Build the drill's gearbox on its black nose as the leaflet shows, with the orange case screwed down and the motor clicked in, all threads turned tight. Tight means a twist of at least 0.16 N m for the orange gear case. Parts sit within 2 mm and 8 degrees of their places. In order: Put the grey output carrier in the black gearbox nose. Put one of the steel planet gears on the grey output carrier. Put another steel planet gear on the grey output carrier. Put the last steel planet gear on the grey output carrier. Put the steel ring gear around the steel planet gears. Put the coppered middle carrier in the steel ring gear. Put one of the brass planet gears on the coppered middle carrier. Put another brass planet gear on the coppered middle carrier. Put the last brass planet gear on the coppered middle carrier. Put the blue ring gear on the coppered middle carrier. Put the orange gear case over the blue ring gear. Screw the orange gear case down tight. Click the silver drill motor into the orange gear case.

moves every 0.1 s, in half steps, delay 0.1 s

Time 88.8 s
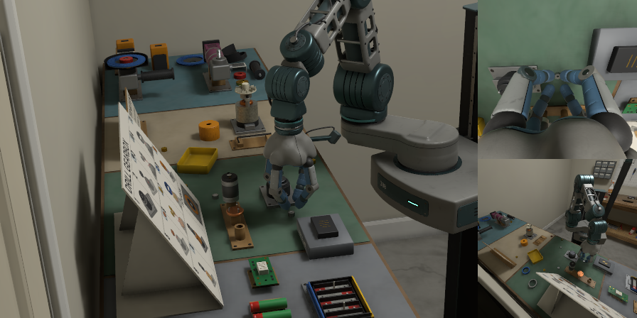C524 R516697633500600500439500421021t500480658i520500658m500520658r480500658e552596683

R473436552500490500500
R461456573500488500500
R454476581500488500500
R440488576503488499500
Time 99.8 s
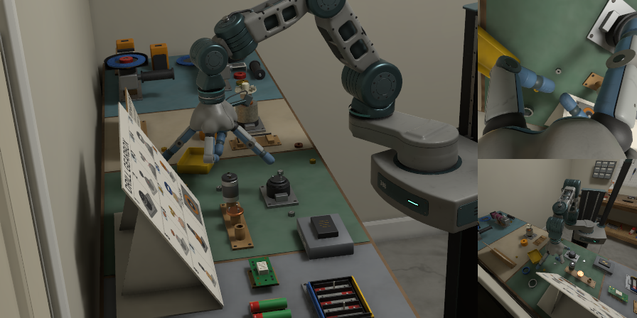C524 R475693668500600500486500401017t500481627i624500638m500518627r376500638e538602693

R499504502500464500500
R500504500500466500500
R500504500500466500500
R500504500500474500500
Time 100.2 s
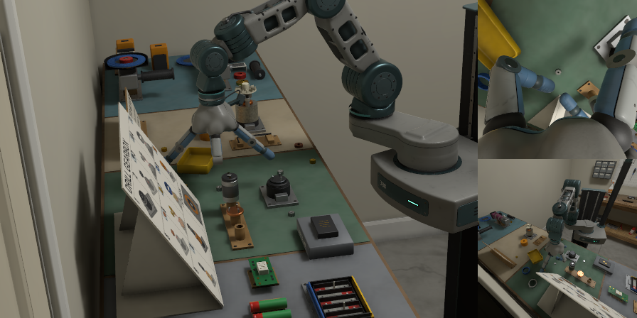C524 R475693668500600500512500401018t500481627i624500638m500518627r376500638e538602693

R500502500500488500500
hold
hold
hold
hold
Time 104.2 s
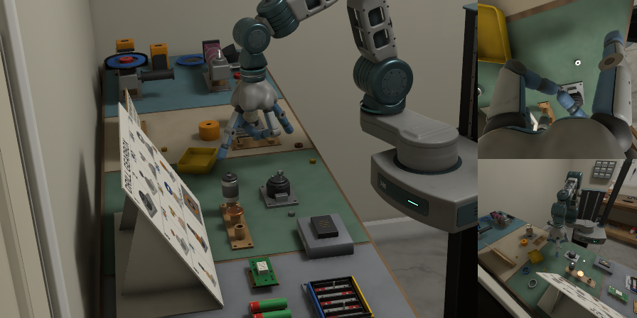C524 R501685683499600500567501426004t500488627i606500652m500512627r394500652e562595706

R541484406501466498500i498500501r501500500
R530490405501468498500i497500501r502500501
R522502421501472498500
R516514440499480497500t500502499i497500501r503500502
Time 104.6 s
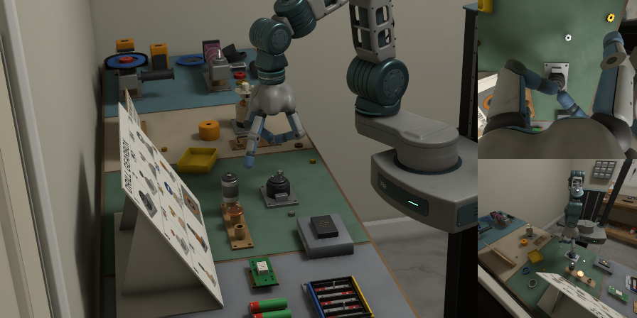C524 R509682664499600501584501445004t500488627i604500652m500512627r395500652e566593704

R510524465498490499500
R504526489
R500518500
R499510502
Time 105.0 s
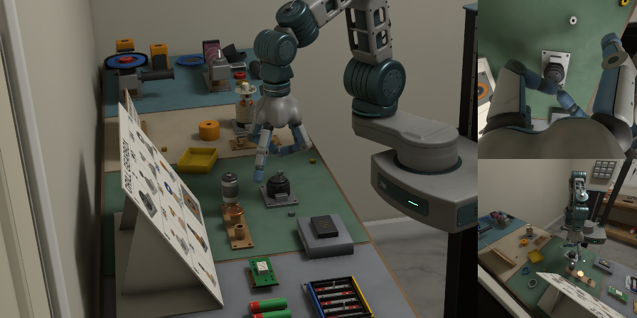C524 R511687658500600500587500451004t500488628i602500653m500512627r397500654e563594700

hold
hold
R500500500
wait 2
R497516501
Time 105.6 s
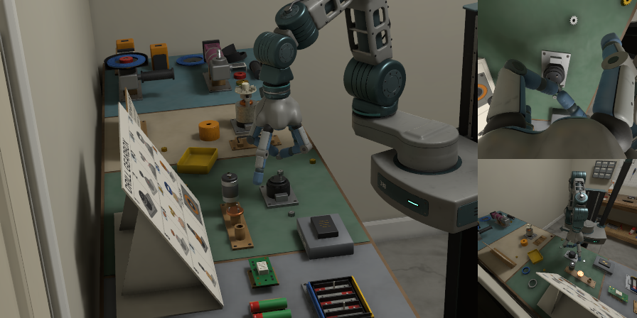C524 R511688658500600500587500451004t500488628i602500653m500512627r398500654e563594700

R497534501
R497538501
R500532500
R500522500
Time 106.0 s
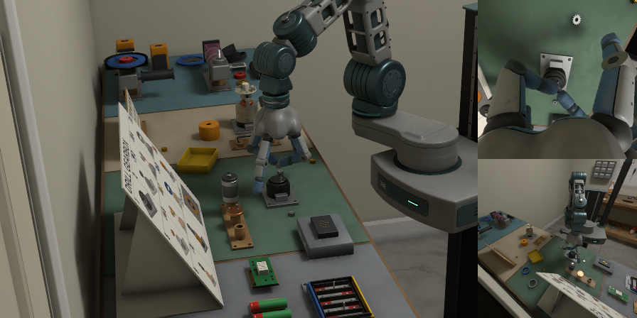C524 R511694658500600500587500451004t500488628i602500653m500512627r398500654e560594698

R500514500
R500510500
R500510500
R500510500
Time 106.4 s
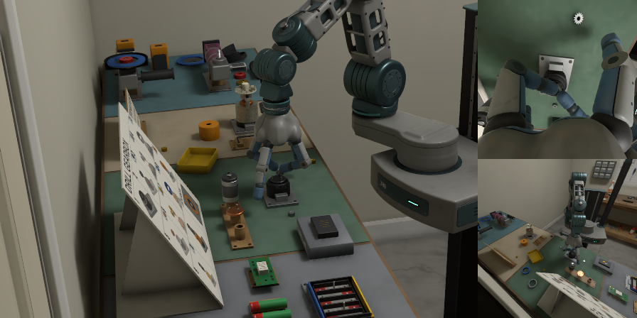C524 R511697658500600500587500451004t500488628i602500653m500512627r398500654e559595697

R500510500
R500506500
hold
hold
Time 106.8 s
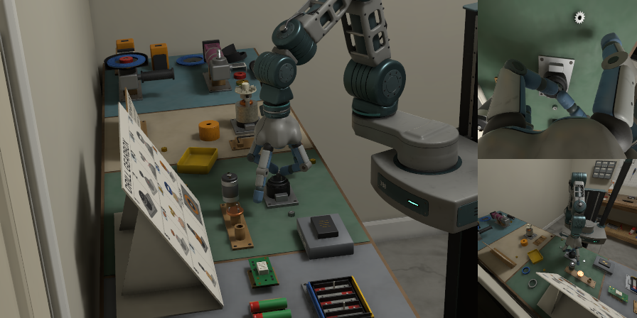C524 R511699658500600500587500451004t500488628i602500653m500512627r398500654e558595697

Rt500501499m500498499
Rt500500501m500499500
Rt500498500m500502500
Rt500495500m500505500
Rt500492500i506500497m500507500r494500496
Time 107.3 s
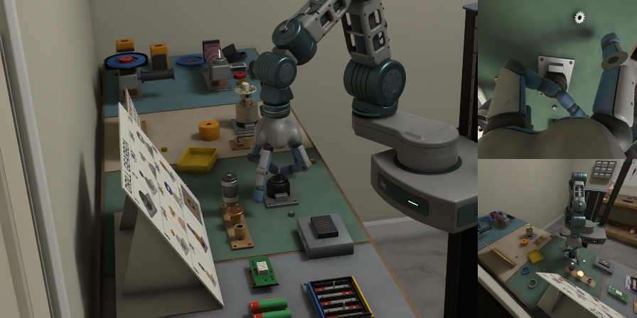C524 R511699658500600500587500451004t500488628i602500653m500512628r398500654e558595697

Rt500495500i512500493m500505500r487500491
Ri514500491r483500488
Ri513500491r486500490
R500492500i511500492r491500493
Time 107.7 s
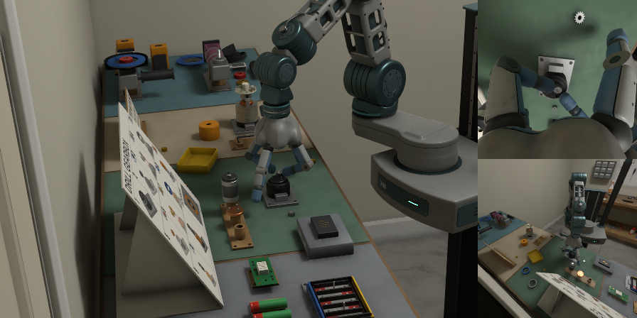C524 R511699658500600500587500451017t500482628i611500648m500518628r387500647e558595697

R500478500i508500493r494500495
R502466490500496500500
R506458472501492498500
R510460448501490498500i501500499
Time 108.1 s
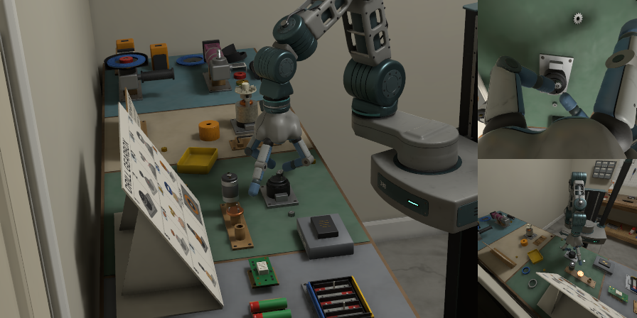C524 R511695658500600500587500452018t500482628i623500639m500518628r378500640e560594698

R513470428500488500500i501500499r499500499
R517482419500488500500
R517492419500488500500e484508462
R515504431500490500500e484512462
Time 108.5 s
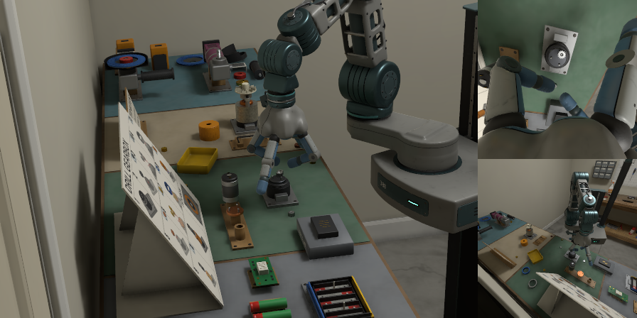C524 R513688646500600500591500458018t500482628i624500639m500518628r377500639e558594693

R511516451500492500500
R507524469
R501526485
R501520498
